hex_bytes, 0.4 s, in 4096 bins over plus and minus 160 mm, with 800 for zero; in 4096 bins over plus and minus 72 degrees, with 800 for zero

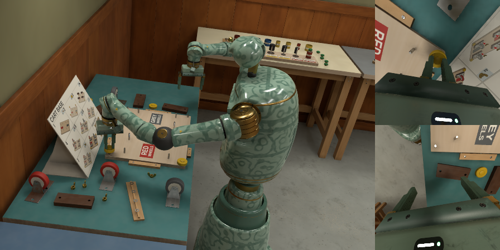R 121 917 1972, 0 100 0, -98 0 -19, 110. L -228 1010 1481, 1 100 1, -95 1 -30, 20. Base. Camera 1073, 6 50 86, 99 -12 0

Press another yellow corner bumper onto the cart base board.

8008008008008008000008018098D7800800800FFB800800800
